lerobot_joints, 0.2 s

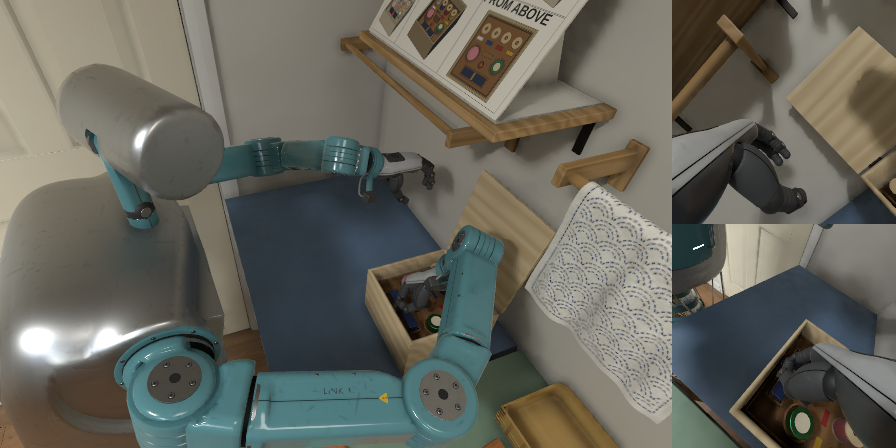R joints 93 27 -77 74 99 -91 -38, 530 -145 117, -23 -34 -91, -1 94 -35, 0, tips 33 78 94, 28 106 124, 5 40 64. L joints 85 21 -61 105 19 -88 60, 645 65 267, 46 -1 -89, -89 4 -46, 45, tips 15 -16 124, 22 -77 125, 4 -77 125. Torso joints 210. Base. Camera 164 -501 807, 33 67 -67, 90 -43 2
{"right_j1.pos": 92.5, "right_j2.pos": 27.4, "right_j3.pos": -77.0, "right_j4.pos": 74.0, "right_j5.pos": 99.2, "right_j6.pos": -91.2, "right_j7.pos": -37.6, "right_grip.pos": 0, "right_thumb_x.pos": 32.7, "right_thumb_y.pos": 78.3, "right_thumb_z.pos": 94.5, "right_index_x.pos": 28.2, "right_index_y.pos": 106.5, "right_index_z.pos": 123.9, "right_middle_x.pos": 5.3, "right_middle_y.pos": 40.2, "right_middle_z.pos": 64.0, "left_j1.pos": 85.5, "left_j2.pos": 21.4, "left_j3.pos": -60.6, "left_j4.pos": 104.8, "left_j5.pos": 18.8, "left_j6.pos": -88.4, "left_j7.pos": 60.2, "left_grip.pos": 47, "left_thumb_x.pos": 15.1, "left_thumb_y.pos": -16.3, "left_thumb_z.pos": 124.2, "left_index_x.pos": 21.5, "left_index_y.pos": -76.5, "left_index_z.pos": 125.3, "left_middle_x.pos": 4.0, "left_middle_y.pos": -76.8, "left_middle_z.pos": 125.4, "t1.pos": 210.3, "forward.pos": 0.0, "left.pos": 0.0, "turn_left.pos": 0.0}

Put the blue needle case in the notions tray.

{"right_j1.pos": 93.8, "right_j2.pos": 27.8, "right_j3.pos": -78.3, "right_j4.pos": 74.7, "right_j5.pos": 100.7, "right_j6.pos": -90.7, "right_j7.pos": -37.1, "right_grip.pos": 0, "right_thumb_x.pos": 33.2, "right_thumb_y.pos": 78.1, "right_thumb_z.pos": 94.8, "right_index_x.pos": 28.6, "right_index_y.pos": 110.5, "right_index_z.pos": 121.9, "right_middle_x.pos": 5.5, "right_middle_y.pos": 39.8, "right_middle_z.pos": 64.7, "left_j1.pos": 85.4, "left_j2.pos": 21.4, "left_j3.pos": -60.7, "left_j4.pos": 104.7, "left_j5.pos": 18.8, "left_j6.pos": -88.4, "left_j7.pos": 60.2, "left_grip.pos": 47, "left_thumb_x.pos": 15.3, "left_thumb_y.pos": -16.2, "left_thumb_z.pos": 124.6, "left_index_x.pos": 21.6, "left_index_y.pos": -76.3, "left_index_z.pos": 125.2, "left_middle_x.pos": 4.0, "left_middle_y.pos": -76.7, "left_middle_z.pos": 125.5, "t1.pos": 211.0, "forward.pos": 0.0, "left.pos": 0.0, "turn_left.pos": 0.0}
